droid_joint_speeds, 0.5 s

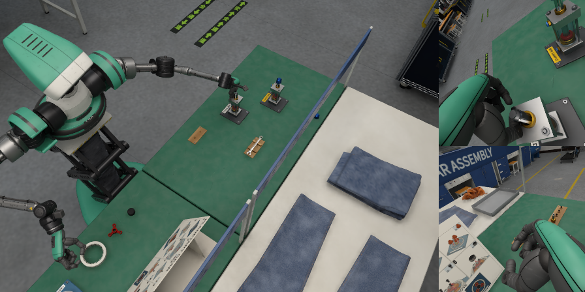R joints 98 95 -91 121 41 -58 127, 532 -442 272, 69 27 -67, 35 -94 -1, 6, tips 17 32 106, 18 62 108, 7 43 74, -9 40 66, -22 39 59. L joints 44 59 -21 70 22 -101 87, 473 635 128, 0 0 -100, 20 -98 0, 7, tips 18 -31 107, 18 -63 108, 7 -43 74, -10 -40 66, -22 -39 59. Torso joints 268. Base. Camera 1123 -467 1574, -30 45 -84, 82 57 2

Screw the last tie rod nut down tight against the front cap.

[0.00, 0.00, 0.00, 0.00, 0.00, 0.00, 0.00, 0.93, 0.000, 0.000, 0.000, 0.000, 0.000, 0.000, 0.000, 0.000, 0.000, 0.000, 0.000, 0.000, 0.000, 0.000, 0.000, 0.00, 0.00, 0.00, 0.00, 0.00, 0.00, 0.00, 0.98, 0.000, 0.000, 0.000, 0.001, 0.020, 0.002, 0.000, 0.000, 0.000, 0.000, 0.000, 0.000, 0.000, 0.000, 0.000, 0.000, 0.000, 0.000, 0.000]
